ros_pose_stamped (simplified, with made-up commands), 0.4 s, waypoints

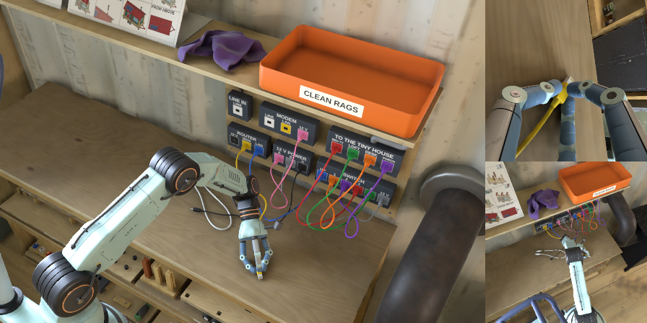R 402 -295 17, -61 -57 -55, -79 49 36, 10, tips 0 -14 146, 8 5 144, -11 9 146. Base. Camera -344 -696 1298, 61 38 -70, 52 -85 0
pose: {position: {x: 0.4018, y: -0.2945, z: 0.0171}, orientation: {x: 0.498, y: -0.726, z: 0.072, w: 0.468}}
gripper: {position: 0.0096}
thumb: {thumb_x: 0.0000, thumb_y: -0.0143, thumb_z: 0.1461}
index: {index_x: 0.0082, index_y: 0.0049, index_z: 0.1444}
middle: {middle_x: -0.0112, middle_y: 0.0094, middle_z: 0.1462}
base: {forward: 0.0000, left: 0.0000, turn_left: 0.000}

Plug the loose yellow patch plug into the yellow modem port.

pose: {position: {x: 0.4017, y: -0.2938, z: 0.0188}, orientation: {x: 0.498, y: -0.726, z: 0.071, w: 0.468}}
gripper: {position: 0.0000}
thumb: {thumb_x: 0.0000, thumb_y: -0.0059, thumb_z: 0.1418}
index: {index_x: 0.0014, index_y: 0.0009, index_z: 0.1396}
middle: {middle_x: -0.0013, middle_y: -0.0005, middle_z: 0.1397}
